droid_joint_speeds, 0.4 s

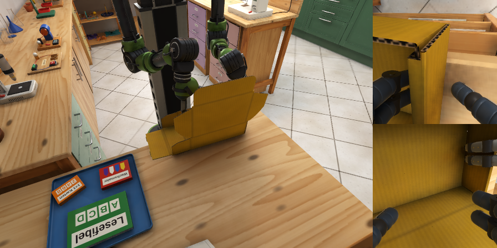R joints -20 0 119 -16 -112 -70, 470 -55 911, 24 47 -85, -1 88 48, 78, tips 0 -49 146, 12 47 147, -12 46 147. L joints -20 -5 109 -27 -98 -76, 457 107 815, 18 -28 -94, 12 96 -26, 34, tips 0 26 146, 12 -25 147, -12 -25 147. Torso joints 635. Base. Camera 1006 -332 1407, -68 26 -69, 40 92 -5

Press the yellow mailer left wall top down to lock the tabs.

[0.81, -0.47, 0.42, 0.73, -0.02, -0.38, 0.48, 0.000, 0.027, -0.002, 0.000, -0.022, 0.000, 0.000, -0.021, 0.000, 0.15, 0.15, 0.20, 0.07, -0.33, -0.32, 0.73, 0.000, 0.000, 0.000, 0.000, 0.000, 0.000, 0.000, 0.000, 0.000, 0.000, 0.000, 0.000, 0.000]
